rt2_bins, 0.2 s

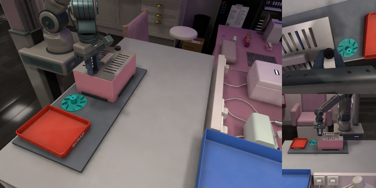R 444 -263 1000, 0 0 -100, -13 -99 0, 25. Base. Camera 804 -760 1399, -24 72 -65, 94 35 5

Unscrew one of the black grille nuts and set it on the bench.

0 128 128 128 128 128 208 255 128 128 128
